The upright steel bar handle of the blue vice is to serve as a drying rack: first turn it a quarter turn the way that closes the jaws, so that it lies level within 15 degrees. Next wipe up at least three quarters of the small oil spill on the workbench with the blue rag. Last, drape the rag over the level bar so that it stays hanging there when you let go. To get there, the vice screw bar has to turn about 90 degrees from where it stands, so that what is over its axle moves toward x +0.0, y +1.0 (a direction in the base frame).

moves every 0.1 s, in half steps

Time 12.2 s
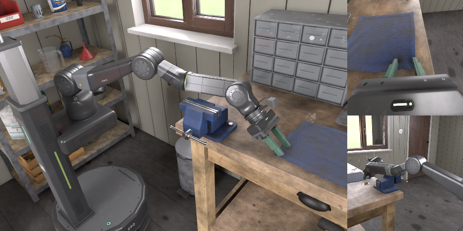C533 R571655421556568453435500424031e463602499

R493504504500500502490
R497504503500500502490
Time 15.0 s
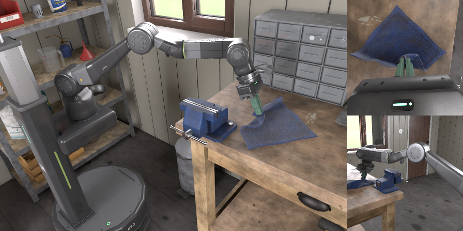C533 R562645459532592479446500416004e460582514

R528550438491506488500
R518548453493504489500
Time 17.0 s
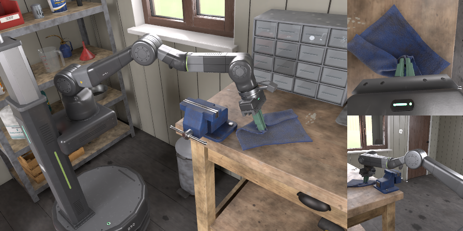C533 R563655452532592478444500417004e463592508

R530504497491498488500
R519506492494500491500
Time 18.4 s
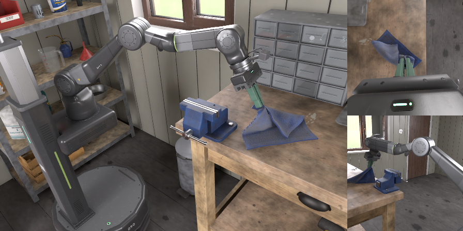C533 R554622442538588472440500420004e454575507

R457414465495508497500
R453418460494508493500
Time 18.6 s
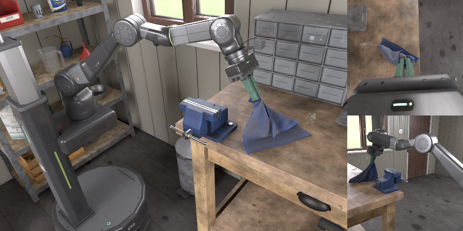C533 R550613438539587469438500422004e450571506

R450420454494510491500
R449422450492512494500
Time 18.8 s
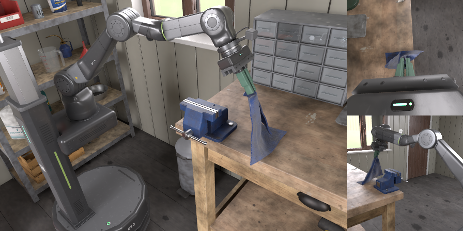C533 R544604432540585465435500424004e446565505

R449428448492512494500
R446432447492512492500
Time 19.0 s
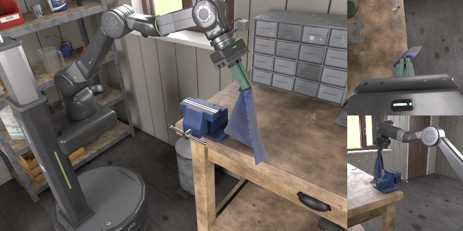C533 R539597426541583461432500427004e442562504

R444432443492512492500
R446436445492512492500
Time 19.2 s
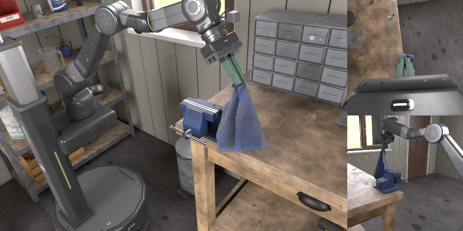C533 R533589420542580457428500430004e438558503

R456450455494510493500
R468464469495508497500
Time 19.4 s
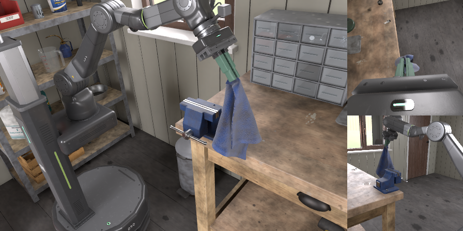C533 R529584415542578454426500433004e435556501

R482480484498504499500
hold
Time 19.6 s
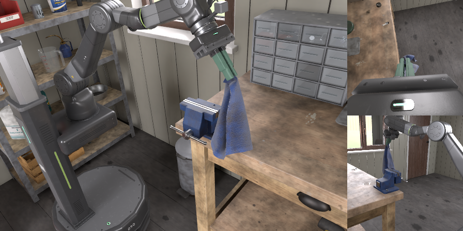C533 R527583414542578453426500433004e434556501

hold
hold
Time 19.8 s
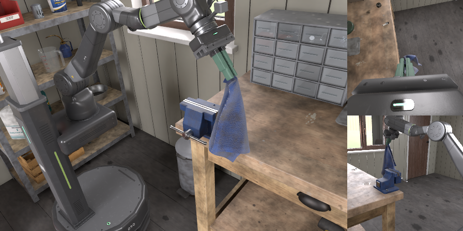C533 R527583414542578453426500433004e434556501

hold
hold
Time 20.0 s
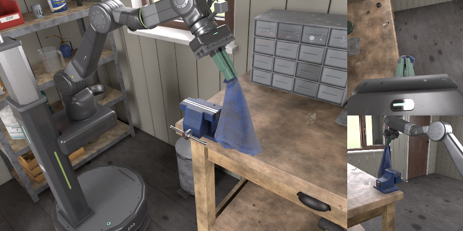C533 R527583414542578453426500433004e434556501

hold
R499500502
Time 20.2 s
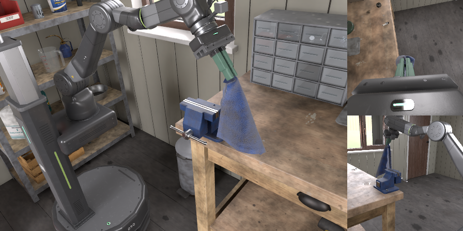C533 R527583414542578453426500433004e434556501

hold
R499498502
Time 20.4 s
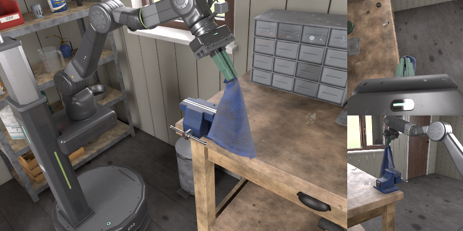C533 R527583414542578453426500433004e434556501

hold
hold
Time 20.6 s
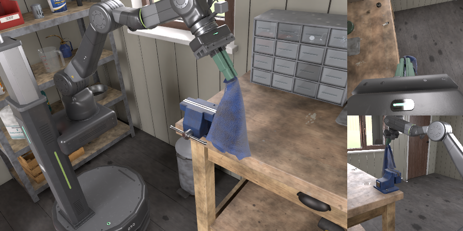C533 R527583414542578453426500433004e434556501

hold
hold
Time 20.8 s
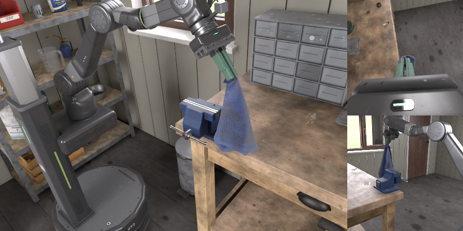C533 R527583414542578453426500433004e434556501

hold
R499504502502502500500
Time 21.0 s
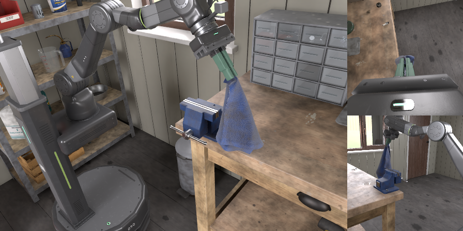C533 R527583414542578453426500433004e434556501

R497528503510504500500
R497556503519506502500
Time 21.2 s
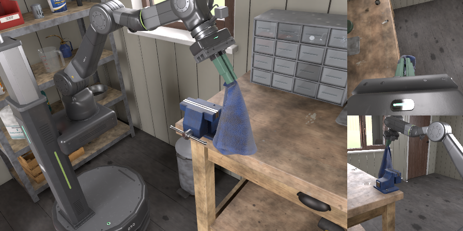C533 R527588414541580457424503435004e435556500

R496580501527506502500
R497594503533508500500
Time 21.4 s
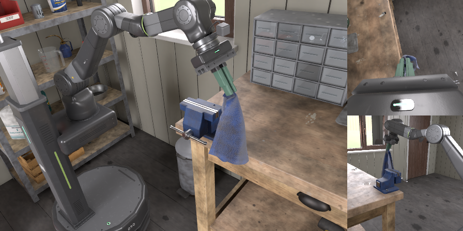C533 R527597414539585465423510437004e436559498

R497600505535508500500
R495598505535508502500
